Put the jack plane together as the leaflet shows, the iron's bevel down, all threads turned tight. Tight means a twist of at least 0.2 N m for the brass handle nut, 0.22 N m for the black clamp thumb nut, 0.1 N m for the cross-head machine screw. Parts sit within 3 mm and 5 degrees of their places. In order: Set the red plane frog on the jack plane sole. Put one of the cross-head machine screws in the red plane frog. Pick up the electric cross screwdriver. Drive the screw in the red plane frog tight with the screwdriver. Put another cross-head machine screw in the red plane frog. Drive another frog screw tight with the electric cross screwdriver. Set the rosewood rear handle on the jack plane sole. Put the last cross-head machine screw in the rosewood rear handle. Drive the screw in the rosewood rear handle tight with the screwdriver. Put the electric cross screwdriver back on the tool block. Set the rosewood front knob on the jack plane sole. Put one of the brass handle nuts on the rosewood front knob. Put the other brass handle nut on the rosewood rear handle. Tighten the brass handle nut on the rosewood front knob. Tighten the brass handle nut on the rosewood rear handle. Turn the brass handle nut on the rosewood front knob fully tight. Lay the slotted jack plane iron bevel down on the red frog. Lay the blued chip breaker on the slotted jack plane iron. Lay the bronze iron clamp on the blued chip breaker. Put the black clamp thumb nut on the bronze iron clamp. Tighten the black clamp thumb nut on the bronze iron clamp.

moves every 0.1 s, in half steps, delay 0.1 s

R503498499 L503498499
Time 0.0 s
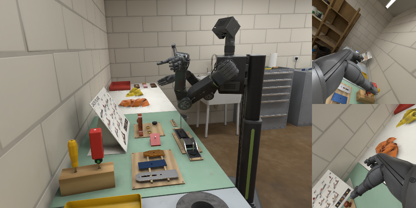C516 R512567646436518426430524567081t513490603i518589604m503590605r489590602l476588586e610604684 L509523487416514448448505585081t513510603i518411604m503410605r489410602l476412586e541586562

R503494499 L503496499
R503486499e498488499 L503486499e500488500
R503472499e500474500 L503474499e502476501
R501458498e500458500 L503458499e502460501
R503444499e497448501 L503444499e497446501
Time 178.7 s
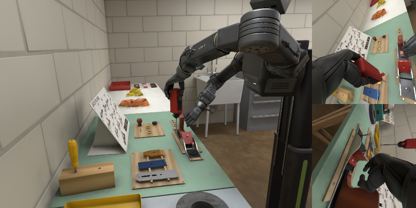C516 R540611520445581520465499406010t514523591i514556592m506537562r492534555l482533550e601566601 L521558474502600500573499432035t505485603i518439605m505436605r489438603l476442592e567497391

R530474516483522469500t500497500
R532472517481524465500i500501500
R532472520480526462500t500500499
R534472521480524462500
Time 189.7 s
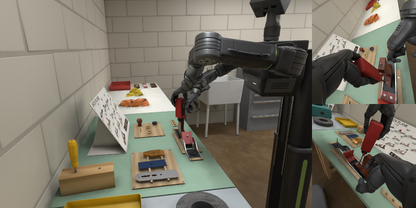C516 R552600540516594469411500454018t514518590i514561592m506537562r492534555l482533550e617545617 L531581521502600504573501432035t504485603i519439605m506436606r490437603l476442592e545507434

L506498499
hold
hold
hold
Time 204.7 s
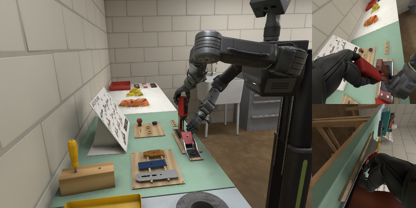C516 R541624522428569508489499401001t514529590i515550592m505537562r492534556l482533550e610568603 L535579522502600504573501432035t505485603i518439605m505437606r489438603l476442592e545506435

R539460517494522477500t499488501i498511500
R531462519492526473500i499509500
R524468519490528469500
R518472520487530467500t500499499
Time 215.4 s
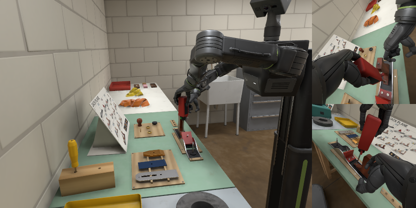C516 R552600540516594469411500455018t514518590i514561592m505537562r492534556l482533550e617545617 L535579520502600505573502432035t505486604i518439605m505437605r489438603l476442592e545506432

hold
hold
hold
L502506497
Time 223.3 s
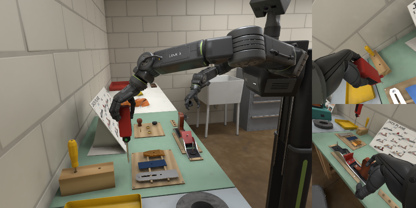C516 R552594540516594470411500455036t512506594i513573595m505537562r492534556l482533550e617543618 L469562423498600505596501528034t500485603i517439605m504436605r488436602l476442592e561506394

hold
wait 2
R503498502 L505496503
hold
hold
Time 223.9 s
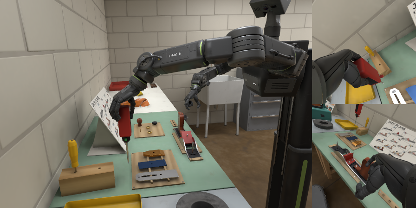C516 R552594540516594470411500455036t512506594i513573595m505537562r492534556l482533550e618543618 L469562423497600505596501528034t500485603i517439605m504436605r488436602l476442592e561506395

R502500501 L503496502
R502500501
hold
Lt513458482i500523492
R503494499e497494501 L503492499
R503484499e497480501 L503480499e497484505
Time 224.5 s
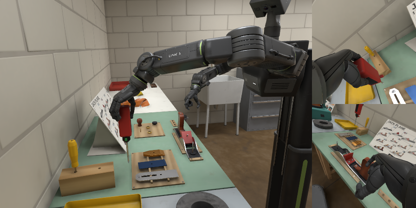C516 R552594540516594470411500455036t512506594i513573595m505537562r492534556l482533550e618542618 L469562424497600505596501528034t501485603i519439605m504436606r488436602l476442592e560506395

R503466499e497464501 L503462499e497466505
R502448501e497450501 L504444501e498452503
R504432501e499442502 L504430501e498442503
R504432501e499442502 L504430501e498442503
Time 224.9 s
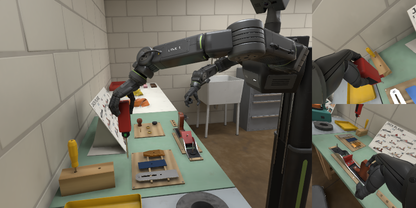C516 R552587540516594470411500455036t512506594i513573595m505537562r492534556l482533550e617535618 L469555424498600505596501528034t501485603i520440605m504436606r488437602l476442592e561500395

R503438499e498446499 L503436499e497444505
R503440499e498446499 L503438499e497444505
R503442499e498446499 L502438501e497444505
R503442499e498444499 L503440502e497444505
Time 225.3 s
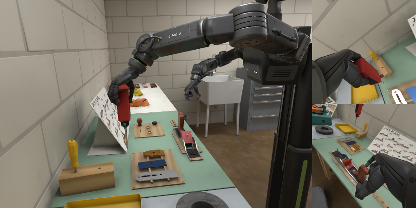C516 R552577540516594470411500455036t512506594i513573595m505537562r492534556l482533550e617526618 L469545424498600505596501528034t501485603i520440605m504436606r488437602l476442592e561490395

R503448499e498446499 L504444501e497446505
R503460499e497456498 L504458501e495454504
Lt513458482i497522492
hold
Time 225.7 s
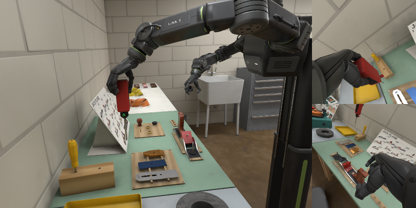C516 R552570540516594470411500455036t512506594i513573595m505537562r492534556l482533550e617518618 L469538424497600505596501528034t502485603i519439605m504436606r488437602l476442592e560483395

R502498501
hold
hold
hold
hold
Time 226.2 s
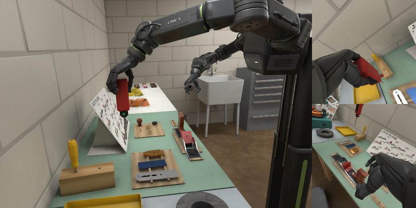C516 R552570540516594470411500455036t512506594i513573595m505537562r492534556l482533550e617518618 L469538424497600505596501528035t503485603i518439605m504436605r488437602l476442592e560482395

B505499501
B515497504
B528494508
B538491511
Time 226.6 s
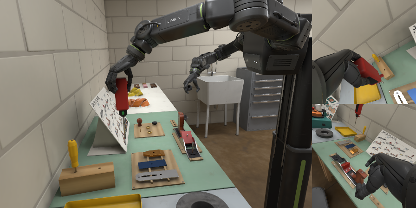C516 R547569540515594470411500454036t512506594i513573595m505537562r492534556l482533550e610518619 L466537423497600505596502529035t503485603i518439605m504436605r488437602l476442592e556483396

B545490513
R495502504 B547490513
B545490512
Lt510457482i499524492r501505500 B538491511
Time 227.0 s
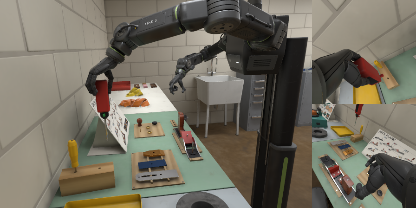C516 R525570543518594470413501450036t512506594i513573595m505537562r492534556l482533550e588518624 L447539423498600505595501532035t503485603i518439605m504436605r488437602l476442592e541482398

B528494508
B515497505
hold
Lr501507499
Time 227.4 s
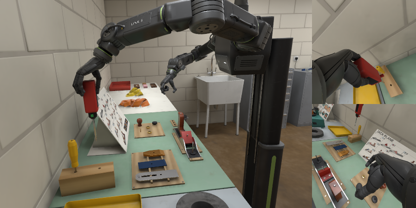C516 R517570544518594471414500449036t512506594i513573595m505537562r492534556l482533550e579518626 L442538422497600505594501534035t502485603i518439605m504436606r488437603l476442592e536482398

hold
hold
hold
hold
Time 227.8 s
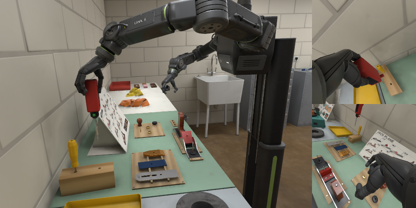C516 R518570543518594471414500449036t512506594i513573595m505537562r492534556l482533550e578518626 L442538422497600505594501534035t502485603i518439605m504436606r488437603l476442592e535482399

hold
hold
L507496500
L504508501
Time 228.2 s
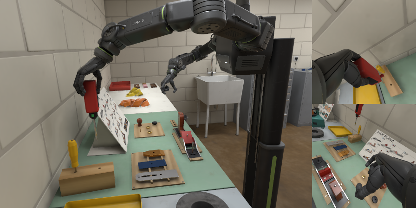C516 R518570543518594471414500449036t512506594i513573595m505537562r492534556l482533550e578518626 L442538422497600505594501534035t502485603i518439605m504436606r488437603l476442592e536482399

L501528503502498501500
L499558502502496501500
L501586503503492502500t510458482
L501602503503492502500
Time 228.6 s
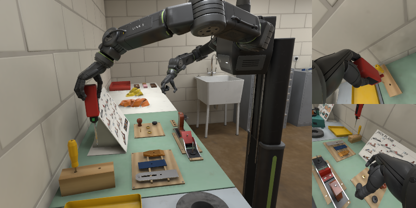C516 R518570543518594471414500449036t512506594i513573595m505537562r492534556l482533550e578518626 L442546423497600505593501536035t502485603i518439605m504436606r488437603l476442592e534486399

L503604502503492502500e481542516
L503584502
L503560502501498503500
L503532502
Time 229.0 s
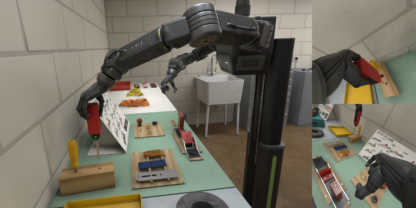C516 R518570543518594471414500449036t512506594i513573595m505537562r492534556l482533550e578518626 L441561423496600507592501539034t501485603i518439605m504436606r488437603l476442592e532492401

hold
hold
hold
hold
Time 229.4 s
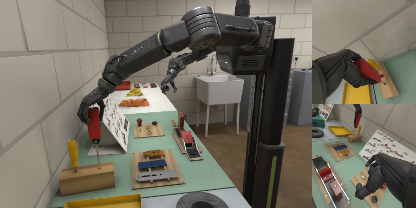C516 R518570543518594471414500449036t512506594i513573595m505537562r492534556l482533550e578518626 L442563423495600507592502539034t501485603i518439605m504436606r488437603l476442592e532493402

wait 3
L504498501
L504502501500498500500
L504506501
L503508502
L503508502500498500500
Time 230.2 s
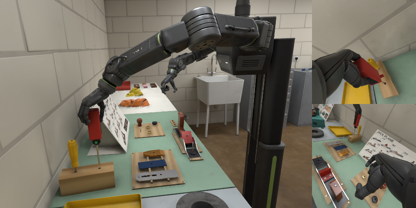C516 R518570543518594471414500449036t512506594i513573595m505537562r492534556l482533550e578518626 L442564423495600507592502539034t501485603i518439605m504436606r488437603l476442592e531494402

L503510502
L503512499
L503514499
L503514499
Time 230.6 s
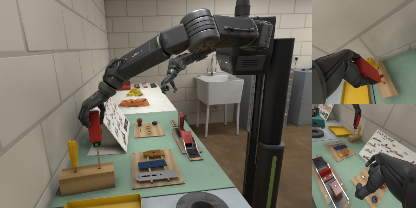C516 R518570543518594471414500449036t512506594i513573595m505537562r492534556l482533550e578518626 L442567423495600507592502540034t501485603i518439605m504436606r488437603l476442592e531495402

L503512502
L503508502
hold
hold
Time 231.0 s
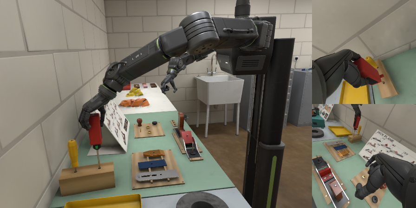C516 R518570543518594471414500449036t512506594i513573595m505537562r492534556l482533550e578518626 L441569423495600507592502540034t501485603i518439605m504436606r488437603l476442592e531496403

hold
L504502501
L504510501
L504524501
L503536499
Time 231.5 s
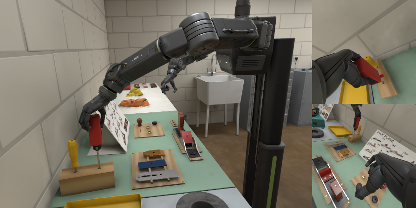C516 R518570543518594471414500449036t512506594i513573595m505537562r492534556l482533550e578518626 L442571423495600507592502540034t501485603i518439605m504436606r488437603l476442592e530497403

L504546498
L503548499
L504544501
L504534501e489520516
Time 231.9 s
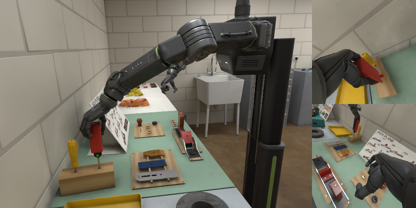C516 R518570543518594471414500449036t512506594i513573595m505537562r492534556l482533550e578518626 L441579423495600507592502540034t501485603i518439605m504436606r488437603l476442592e529502405

L504524501e490512515
L504516501
hold
hold
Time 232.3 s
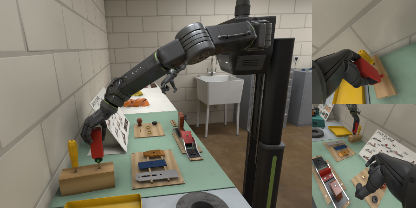C516 R518570543518594471414500449036t512506594i513573595m505537562r492534556l482533550e578518626 L442582423495600507592502540034t501485603i518439605m504436606r488437603l476442592e528503406

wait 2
R495506507500502500500 Lt506477495i500512497m500508499r500504499
R484514516500504500500 Lt500499500i500501500m500501500r500501500
R466528532498510499500 Lt500501500i500499500m500499500r500499500l500499500
R450542548497514501500 Lt500501500i499498500m500498500r500498500l500498500
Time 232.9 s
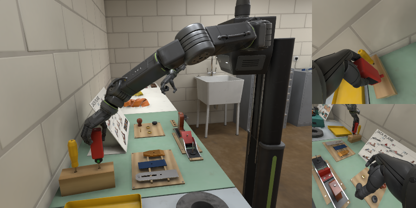C516 R516571545517594470413500450036t512506594i513573595m505537562r492534556l482533550e578519625 L442583423495600507592502540037t501487603i518438605m504436606r488437603l476442592e528503406

R434554561497518501500 Lt500500499i500498500m500498500r500497500l500497500
R425562570497520501500 Lt500501500i500497500m500497500r500497500l500496500
R420566574497520501500 Lt505508500i500492500m500493499r501493499l500489500
R420566574498522499500 L503498499t508511501i500487500m499488499r501489499l500485500
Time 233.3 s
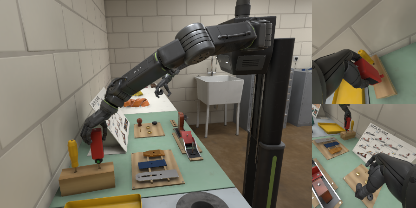C516 R506580554515593467409500458036t512506594i513573595m505537562r492534556l482533550e577522624 L442582423495600507592502540042t501488603i518435605m504433606r488433603l476438592e528503406

R427560567498520499500 L503490499t509513501i500484500m499485499r501486499l501485499
R439550557500518500500 L503480499t506508501i500490500m499490500r501491500
R454536541 L504458498t504504501i500497500m500497500l500495498
R471524528501510503500 L506440499m500502500
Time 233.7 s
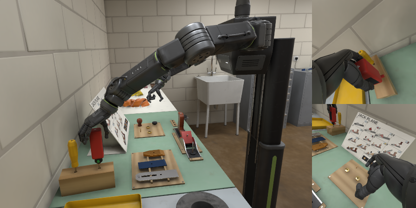C516 R494589564513593464405500468036t512506594i513573595m505537562r492534556l482533550e573526621 L441581423495600507592502540070t510501604i518419606m503418605r489420602l477422591e529502406

R484514516 L504424498t502499500
L507418500503500499500t501499500
L528428502504506501500e524460468
L553446505509514501500e541464451
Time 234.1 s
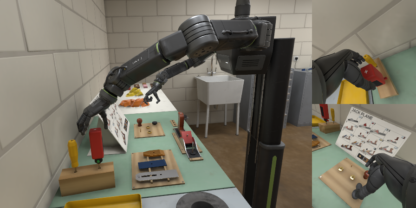C516 R491592567511593464404500471036t512506594i513573595m505537562r492534556l482533550e573528620 L442569423495600507592502540068t512501604i518421606m503420605r489420602l477421590e532496402

L589470508514526500500
L617490510519534501500
L636502511523538501500
L642508513525540503500
